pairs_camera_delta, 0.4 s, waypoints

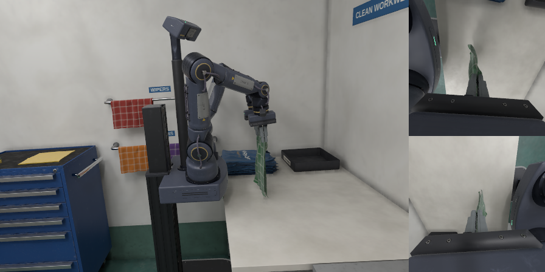R 266 15 1208, 17 94 30, -99 16 6, 3. L 268 -16 1344, 17 98 13, 99 -17 -4, 3. Base. Camera 1420, -7 -97 -22

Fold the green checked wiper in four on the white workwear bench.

R: position x=+10 y=+12 z=+2 grip=-3 | L: position x=+10 y=+11 z=+3 rotation rx=+0.0 ry=+0.0 rz=-0.1 grip=-2 | base forward=+0 left=+0 turn_left=+0.0
